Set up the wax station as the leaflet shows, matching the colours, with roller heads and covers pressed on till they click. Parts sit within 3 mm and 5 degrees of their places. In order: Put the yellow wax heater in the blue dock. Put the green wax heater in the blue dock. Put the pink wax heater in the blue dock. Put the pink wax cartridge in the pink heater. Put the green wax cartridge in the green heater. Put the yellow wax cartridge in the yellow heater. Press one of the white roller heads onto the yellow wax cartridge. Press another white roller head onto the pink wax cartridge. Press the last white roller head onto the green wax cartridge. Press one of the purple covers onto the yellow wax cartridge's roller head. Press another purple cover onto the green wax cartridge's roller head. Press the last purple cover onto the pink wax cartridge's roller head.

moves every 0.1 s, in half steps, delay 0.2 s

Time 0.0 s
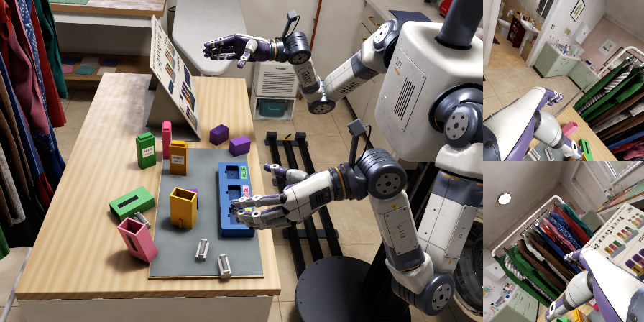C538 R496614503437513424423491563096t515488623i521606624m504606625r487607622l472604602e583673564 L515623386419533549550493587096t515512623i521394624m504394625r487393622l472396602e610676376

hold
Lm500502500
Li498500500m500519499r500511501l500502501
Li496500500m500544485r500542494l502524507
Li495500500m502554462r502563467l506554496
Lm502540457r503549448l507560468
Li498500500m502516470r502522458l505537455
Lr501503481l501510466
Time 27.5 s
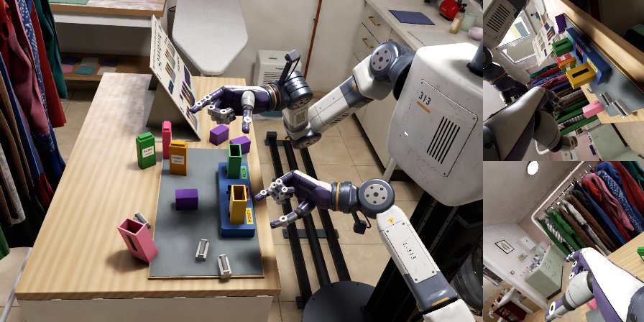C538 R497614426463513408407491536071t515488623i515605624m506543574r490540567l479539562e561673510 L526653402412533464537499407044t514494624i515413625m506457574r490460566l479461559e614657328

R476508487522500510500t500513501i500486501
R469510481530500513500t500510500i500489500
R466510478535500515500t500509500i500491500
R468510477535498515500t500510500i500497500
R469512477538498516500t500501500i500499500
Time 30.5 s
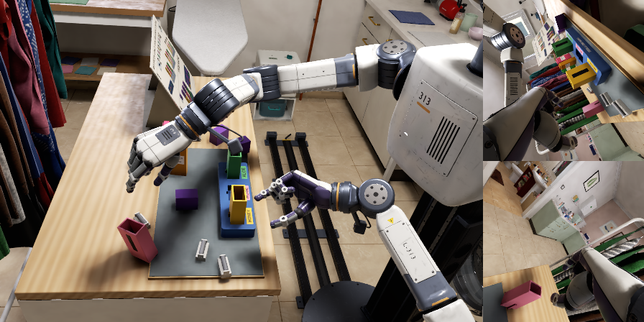C538 R460643402462593502435475428033t515513625i515580626m506543574r490541566l479539560e522626492 L526653402412532464537499407044t514494624i515413625m506457574r490460566l479461559e614658328

R484548485535484495500e495478452
R487554486534486493500
R489556490532486494500
R492554493528488494500
R497544497520492495500
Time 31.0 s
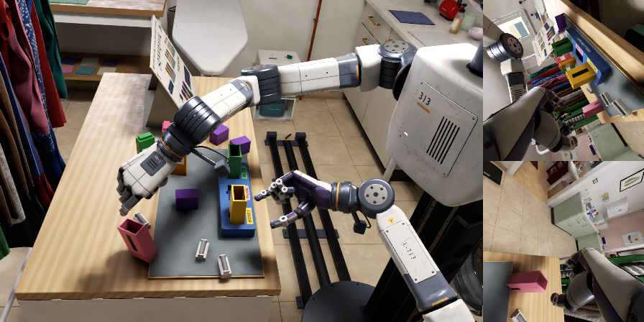C538 R457655399465590525445502416033t515513625i515580626m506543574r490541566l479539560e522622480 L526653402412533464537499407044t514494624i515413625m506457574r490460566l479461559e614658328

R499524498
hold
hold
R500500500500500500500
hold
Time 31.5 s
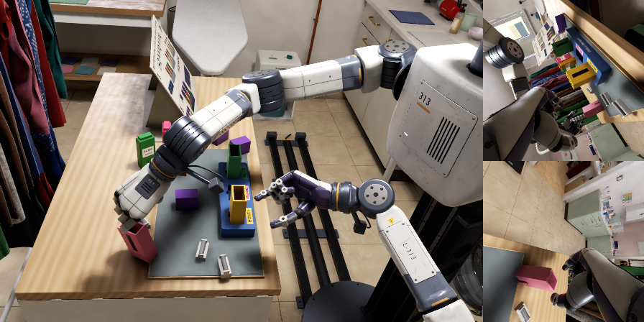C538 R456662399466588534449513415033t515513625i515580626m506543574r490541566l479539560e522623475 L526653402412533464537499407044t514494624i515413625m506457574r490460566l479461559e614658328

hold
hold
R495526502499498498500t500504500i500496500
R487552506501498497500t500504499m500500499r500500499
R484564509t500504500i500496500m500501500
R486552508t500501500
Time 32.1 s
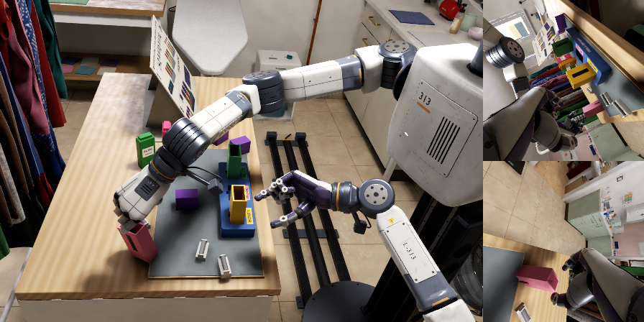C538 R454669400467588534450514414028t515517624i515577626m506543574r490541566l479539560e523625475 L526653402412532464537499407044t514494624i515413625m506457574r490460566l479461559e614658328

R493532508t500507499i501491499m500500499r500500499l500500499
Rt500503500i500498500m500499500r500500501l500501500
Rt500507499i500493499m500500499r500500499l500500499
Rt499503500i499496500m500500501r500500501l500500501
Rt499503500
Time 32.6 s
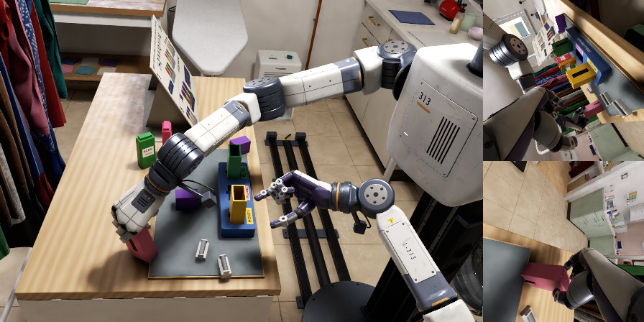C538 R453674401467588534450514414019t515523624i515570625m506543573r490541565l479539559e524628475 L526653402412532464537499407044t514494624i515413625m506457574r490460566l479461559e614658328

Rt500502500i500498500
R500500500t501509498i501492498m500500498r500500498l500500498
Rt502516496i503485496m500500497r500500497
Rt502517495i503484495m500500497l501500497
Rt501518496i502482495m500500497r500500497l501501497
Rm500500497r500500497
Rm500500497r500500497l500500498
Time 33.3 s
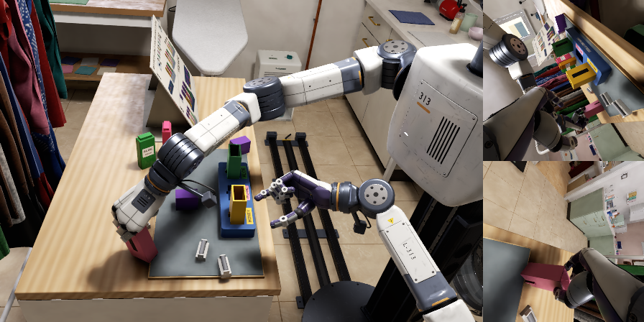C538 R453674401467588534450514414016t515525624i516568625m506543571r490540563l479539557e524628475 L526653402412533464537499407044t514494624i515413625m506457574r490460566l479461559e614658328

Rm500500497r500500497l500500498
hold
Rt502518495m500500497r500501497l500501498
R500488500
R500464500
R503434501500496500500m500501498r499501498l500501498
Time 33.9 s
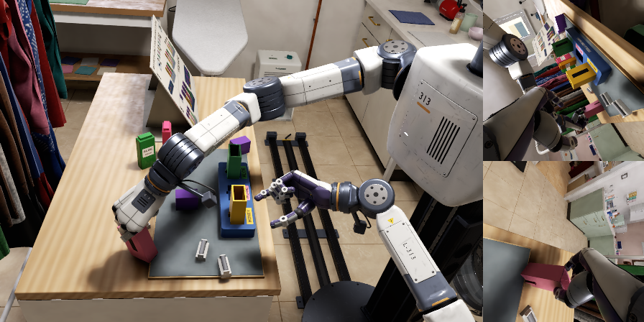C538 R453673401467588534450514414016t515525624i515568625m506543565r491541558l479541553e524627475 L526653402412533464537499407044t514494624i515413625m506457574r490460566l479461559e614658328

R506410504501488502500e487458519
R514404511501478502500e486456537
R525412521499468503500
R534428531499462503500
R540442539500462504500
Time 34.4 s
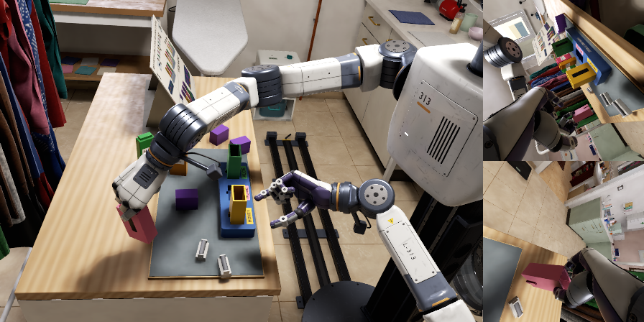C538 R456652403460587528465513407016t515525624i515568625m506544563r490542556l478541551e521619482 L526653402412533465537499407044t514494624i515413625m506457574r490460566l479461559e614657328

R545454541500460504500
R549462544499460503500
R551468545499460503500
R552472547499460503500
R553476548499460503500
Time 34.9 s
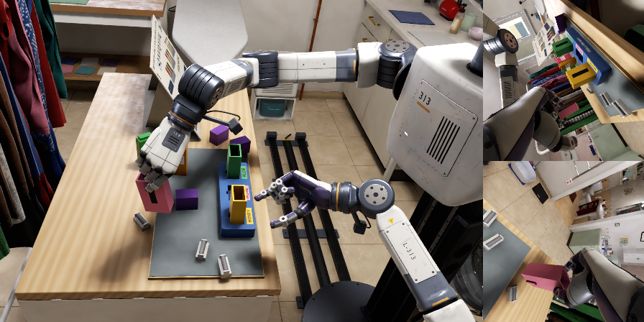C538 R466642412450586513494512401016t516525624i515568625m506544563r490542556l478541551e521619501 L526653402412533465537499407044t514494624i515413625m506457574r490460566l479461559e614657328

R553480548496460502500
R553484548496460502500
R551486549496460502500
R551488549496460502500
R550492547496460502500
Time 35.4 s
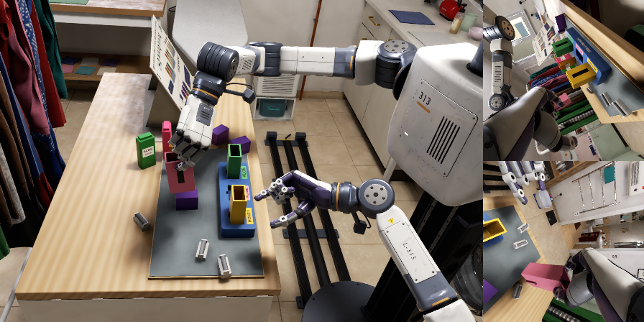C538 R480637424446584492531510405016t516525624i515568625m506544563r490542556l478541551e526620518 L526653402412533465537499407044t514494624i515413625m506457574r490460566l479461559e614657328

R550494547497460499500
R548496546497460499500e529500553
R548498546496460500500e529500548
R547500545496460500500e527500545
R544502544496460500500t500517495m500501499r500501500e524500538
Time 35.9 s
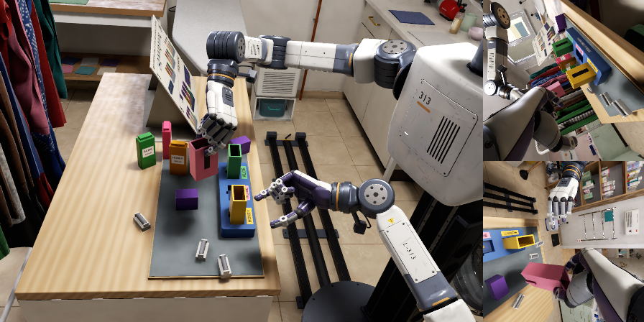C538 R492636434451583473558508419016t516525624i515568625m506544563r490542556l478541551e533620532 L526653402412533465537499407044t514494624i515413625m506457574r490460566l479461559e614657328

R541504541496460500500
R538506540496458500500
R536508536495460498500
R534510535497460497500
R530512532497460497500
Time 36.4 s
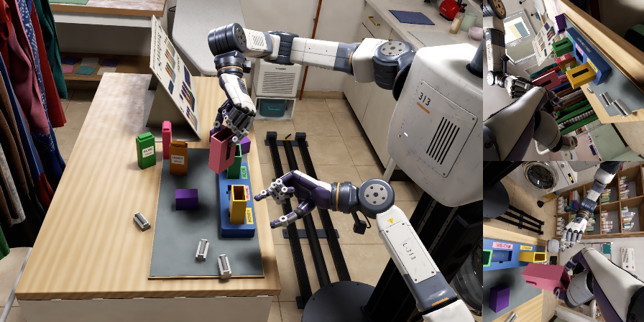C538 R503637444464581453584506446017t515525624i515568625m506545562r490543556l478541551e539621541 L526653402412532465537499407044t514494624i515413625m506457574r490460566l479461559e614658327

R526514528497460499500
R522518523495460498500
R515522518497460497500
R508532512497460497500
R502554505497460497500
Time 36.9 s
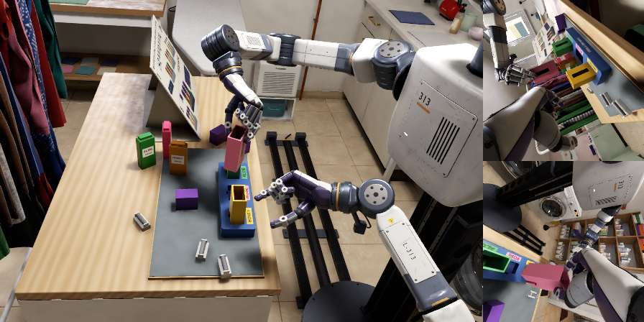C538 R509640450482579442597503474017t515525624i515568625m506545562r490543556l478541551e540623541 L526653402412533464537499407044t514494624i515413625m506457574r490460566l479461559e614658327

R499582503497462497500e489528470
R496592502498466496500e491530471
R496584502499474498500e493528475
R498560501500484500500e496522482
R500530500500492500500
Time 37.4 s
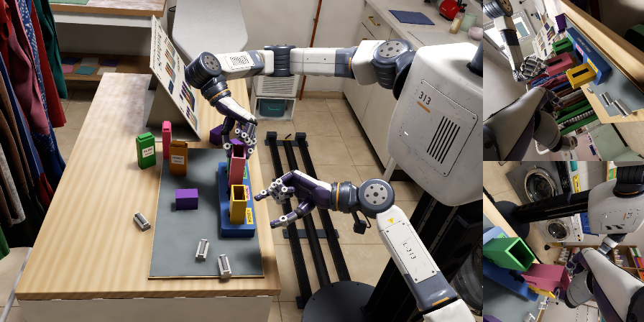C538 R510658450502578437600500504017t515525624i515568625m506545562r490543556l478541551e538630534 L526654402412533464537499407044t514494624i515413625m506457574r490460566l479461559e614657328

hold
hold
R500500500
hold
hold
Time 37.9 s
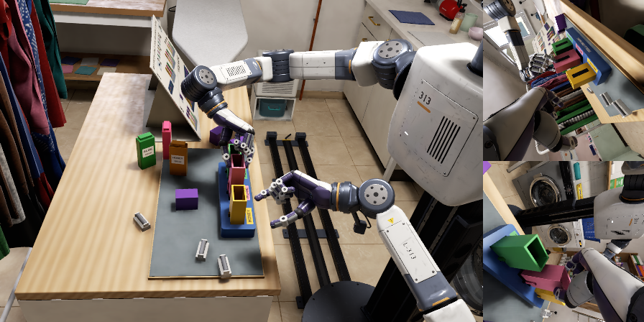C538 R510662450504578437600500508017t515525624i515568625m506545562r490543556l478541551e537632533 L526653402412533464537499407044t514494624i515413625m506457574r490460566l479461559e614657328

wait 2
R501502497502500499500
R500506496
R498510496
R500512500
R501512502501498502500
R501512502
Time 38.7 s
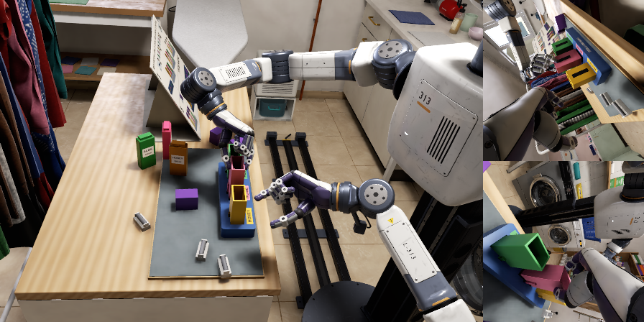C538 R510664450505578438600500508017t515525624i515568625m506545562r490543556l478541551e537633532 L526653402412533464537499407044t514494624i515413625m506457574r490460566l479461559e614657328

R500512500500500500500
R500512500
R500512500
R500512500
R500512500
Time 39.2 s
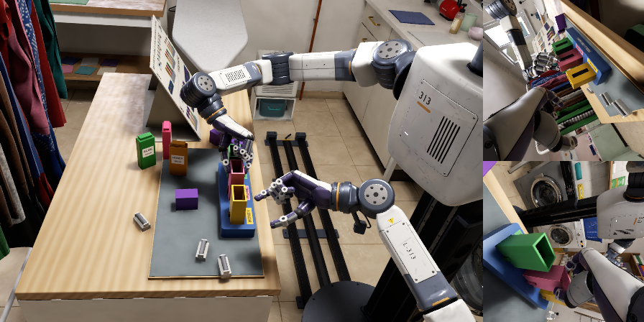C538 R510667450505578438600500508017t515525624i515568625m506545562r490543556l478541551e538634532 L526653402412533464537499407044t514494624i515413625m506457574r490460566l479461559e614657328

R500512500
R500508500
hold
hold
Rt501512497i502487497
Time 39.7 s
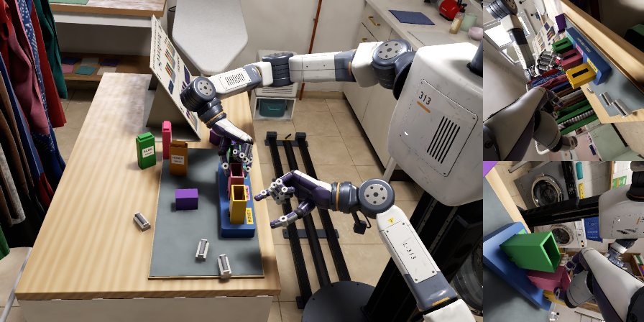C538 R510669450505578438600500508017t514525624i515568625m506545562r490543556l478541551e538635532 L526653402412533464537499407044t514494624i515413625m506457574r490460566l479461559e614657328

R500500500t501504499i501496499
Rt500499500i500501500
Rt500497500i500503500
Rt500496500i500504500
hold
Ri500503500m500499503r500499502l500499501
Rt500498500m500499506r500497503l501497503
Rr500498506l501498505
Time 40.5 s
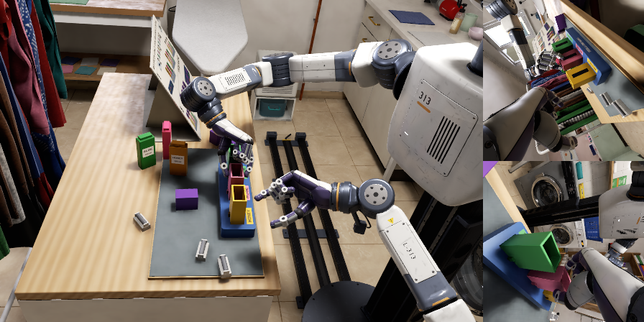C538 R510669450505578438600500508024t514520624i515574625m506545563r490542556l478541551e538635532 L526653402412533464537499407044t514494624i515413625m506457574r490460566l479461559e614657328

R499492503t501499500m500500506r500499504
R500482509m500500506r500500503l500500502
R499468516m500499505r500500502l500500502
R498458521r500500502
R496458520502506499500t500487500i500512500r500500502l500500502
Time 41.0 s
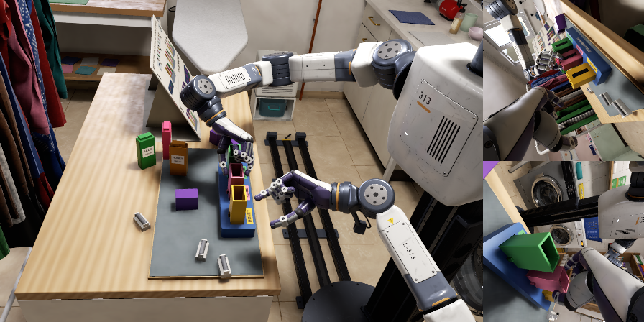C538 R510667451505578438600500508025t515519624i515575625m506544572r490540562l479539556e538633533 L526653402412533464537499407044t514494624i515413625m506457574r490460566l479461559e614657328

R492468517502516499500i500513500r500500502
R484480518504528500500t500490500r500500502l501500502
R476484524504536500500e519478537
R466486531506540499500e519474537
R459488536506540499500
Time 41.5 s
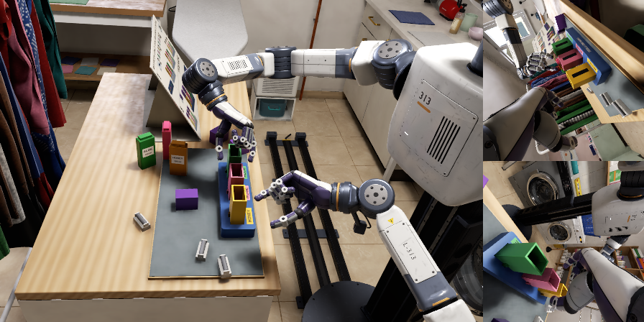C538 R507659456497580440600500495043t515507624i515587625m506543574r490540565l479539559e541629539 L526653402412533465537499407044t514494624i515413625m506457574r490460566l479461559e614657328

R457492540505540498500
R455494540505540498500
R455494540505540498500
R454496543506540499500
R452496544505540498500
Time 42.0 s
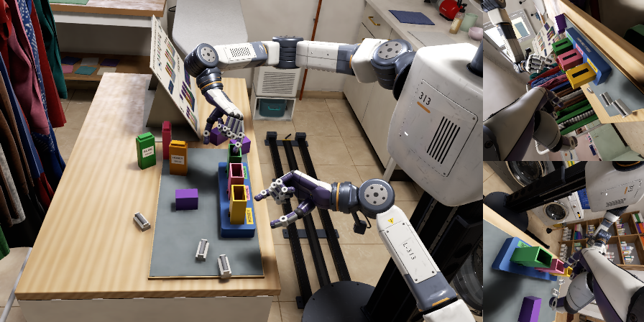C538 R495657466477583449591500458044t515506624i515587625m506543574r490540566l479539559e545624546 L526653402412533465537499407044t514494624i515413625m506457574r490460566l479461559e614657328

R451498542504540498500
R449498543503540497500
R449500543505540496500
R449498543505540496500
R451500542505540496500
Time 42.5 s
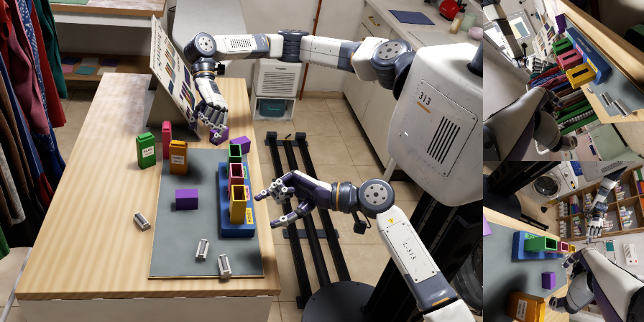C538 R484656476465585461574499433044t515506624i515587625m506543574r490540566l479539559e548622550 L526653402412533465537499407044t514494624i515413625m506457574r490460566l479461559e614657328

R451502542505540496500
R452502540503540497500
R454504539503540497500e502490505
R456504538503540497500e502488505
R459506534503538497500e502492504
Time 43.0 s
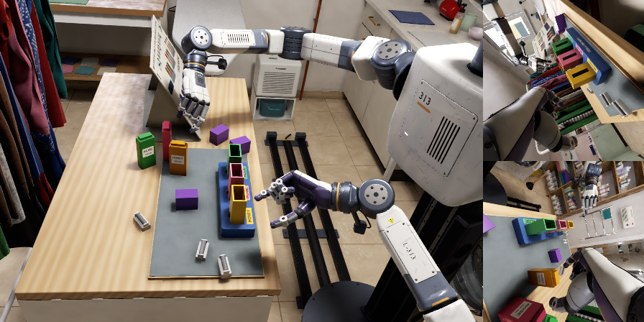C538 R471657487458588478547500411044t515506624i515587625m506543574r490540566l479539559e549620552 L526653402412533464537499407044t514494624i515413625m506457574r490460566l479461559e614657328

R461508531502538495500e501496502
R469512523502536495500
R479512516501530497500
R490510507501520497500
hold
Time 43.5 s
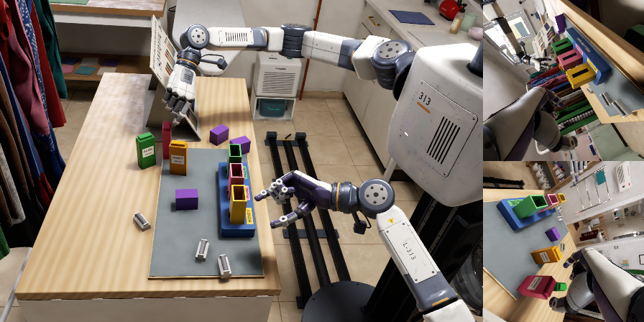C538 R462659495458590493516500401044t515506624i515587625m506543574r490540566l479539559e550619552 L526653402412533464537499407044t514494624i515413625m506457574r490460566l479461559e614658328

R500502500
hold
hold
hold
R493522499t500504500i500496500
R488542499t500510500i501491500m500500499r500500498l500500499
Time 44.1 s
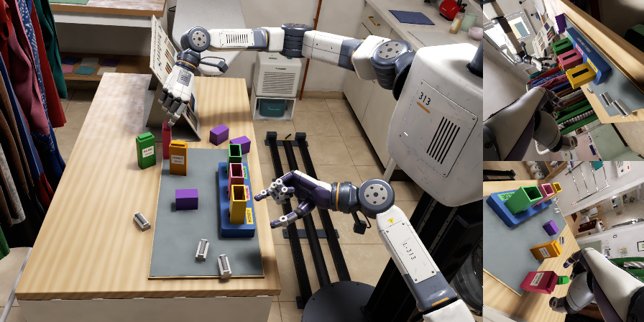C538 R461660496458591496510500401044t515506624i515587625m506543574r490540566l479539559e550619552 L526653402412533464537499407044t514494624i515413625m506457574r490460566l479461559e614658328

R486552498t500506500i500494500m500500501r500500501l500500501
R487542500t500506500i500494500m500501500r500501500l500501500
R493526499t500499500i500501500m500500501r500500501l500500501
Ri500501500
hold
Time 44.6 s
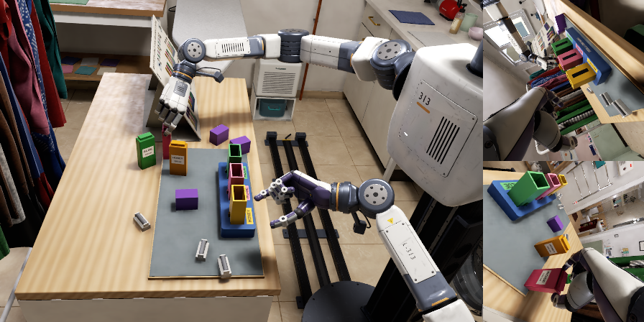C538 R458670496458591496510500401032t515514624i515579625m506544574r490541566l479539559e548623550 L526653402412533464537499407044t514494624i515413625m506457574r490460566l479461559e614658328

Rt500505500i500495500
hold
Ri500495500
Rt500500501i500499500
Rt500507499i500493499m500500499r500500499l500500499
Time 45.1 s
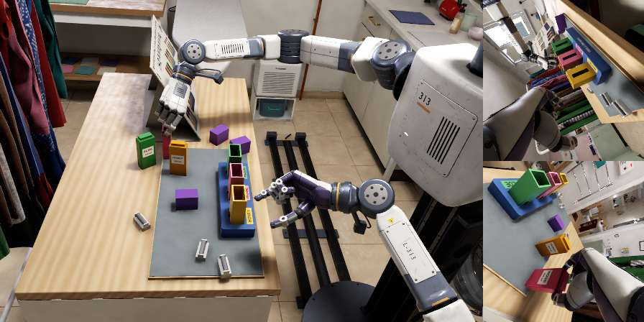C538 R458670496458591496510500401029t515516624i515577625m506543574r490540566l479539560e548623550 L526653402412533464537499407044t514494624i515413625m506457574r490460566l479461559e614658328

Rt501514498i502486498m500500497r500500497l501500497
Rt501519496i502481496
Rm500500497r500500497l501501497
Rt501519496i502480496m500500497r500500497l501500497
Rm500500497r500500497
Rm500500497r500500497l500500498
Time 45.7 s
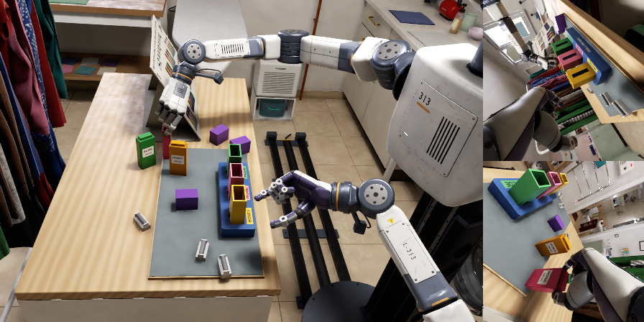C538 R458670496458591496510500401026t515518624i515576625m506543571r490540563l479539556e548623550 L526653402412533464537499407044t514494624i515413625m506457574r490460566l479461559e614658328

hold
R500488500m500500497r500501497l500500498
R500466500
R500436500m500500497l500501498
R503412497m500501498r499501498
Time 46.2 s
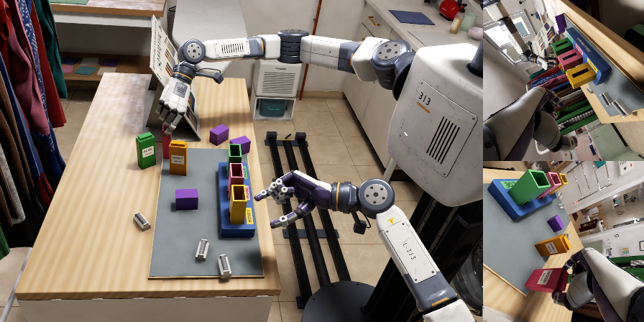C538 R458667496458591496510500401026t515518624i515576625m506543566r491541558l479539553e548622550 L526653402412533464537499407044t514494624i515413625m506457574r490460566l479461559e614658328

R511398491
R523394478e502466508
R539404465m500501499r500502499l500501499
R552416454
R565428444500502500500
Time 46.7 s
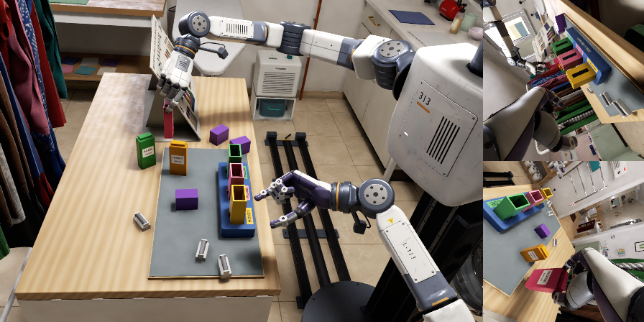C538 R463642491458591496510500401027t515518624i515576625m506545563r490542556l478541551e548615552 L526653402412533464537499407044t514494624i515413625m506457574r490460566l479461559e614657328

R572440436
R577456432
R579466428
R581476428
R584484424
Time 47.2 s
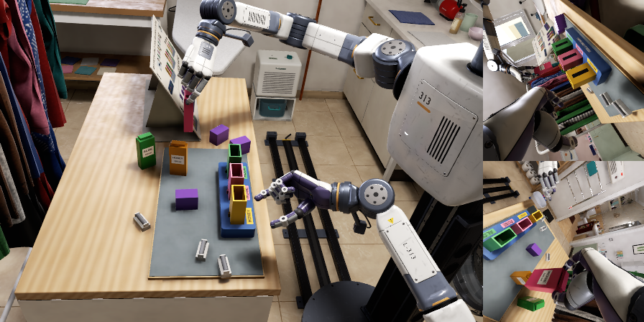C538 R480630477458591497509501400027t515518624i515576625m506545563r490543556l478541551e551611554 L526653402412533464537499407044t514494624i515413625m506457574r490460566l479461559e614657328

R584494424
R586504423499502498500e490498493
R583516427
R576528430
R564540442498500501500
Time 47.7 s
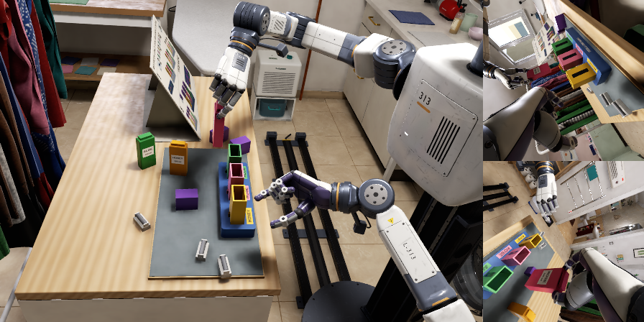C538 R500630458458591497508501400027t515518624i515576625m506545563r490543556l478541551e549611553 L526653402412533464537499407044t514494624i515413625m506457574r490460566l479461559e614658328

R544550462
R524542480
R510524493
hold
R500500500
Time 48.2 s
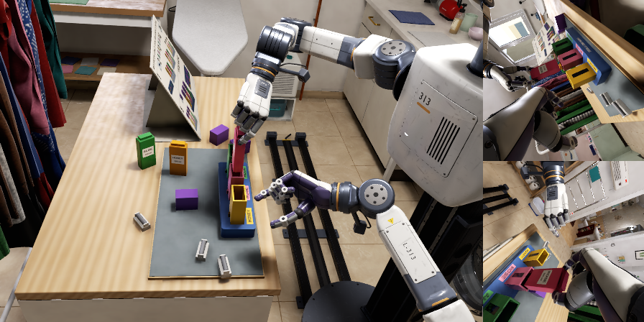C538 R510639449458591497508500400027t515518624i515576625m506545563r490543556l478541551e547614551 L526653402412533464537499407044t514494624i515413625m506457574r490460566l479461559e614658328

hold
hold
R500502500
R500506500
R500508500
R500510500
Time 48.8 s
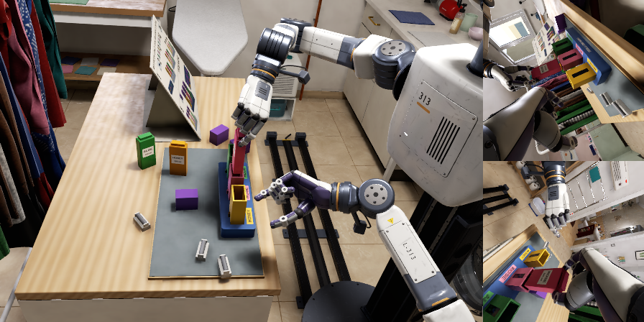C538 R510640449458591497508500400027t515518624i515576625m506545563r490543556l478541551e547615551 L526653402412533464537499407044t514494624i515413625m506457574r490460566l479461559e614658328

R500512500
R500512500
R501512502
R501512502
R500512500
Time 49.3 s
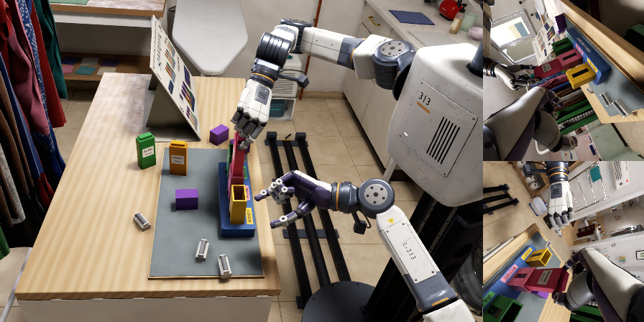C538 R510643449458591497508500400027t515518624i515576625m506545563r490543556l478541551e548615551 L526653402412533464537499407044t514494624i515413625m506457574r490460566l479461559e614658328

R500508500
hold
hold
hold
R500526500
R500552500
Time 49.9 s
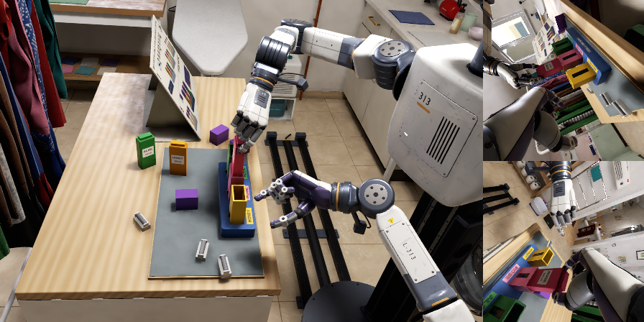C538 R510644449458591497508500400027t515518624i515576625m506545563r490543556l478541551e549615552 L526653402412533464537499407044t514494624i515413625m506457574r490460566l479461559e614658328

R500572500
R500574500
R502568499498500501500
R502552499
R501528502
